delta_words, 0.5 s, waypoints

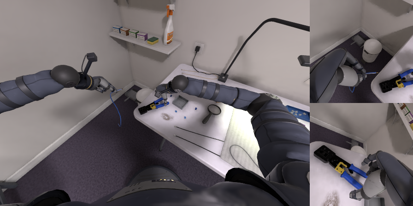R 39 490 419, 0 100 0, -54 0 84, 52, tips 15 1 125, 15 92 126, 6 43 74, -10 40 66, -21 39 60. L -212 386 392, 60 79 8, 45 -25 -86, 0, tips 14 -41 124, 17 -53 126, 7 -45 62, -10 -43 56, -22 -42 51. Base. Head -6 52. Camera 1320, 0 78 62, 100 0 0

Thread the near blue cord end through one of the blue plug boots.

R right 108 down 2 near 4 ccw 7 close 32t501522482i501478482m501500500r500500500l500500500 L right 0t503489496i501511496m500500500r500500500l500500500 B500500500
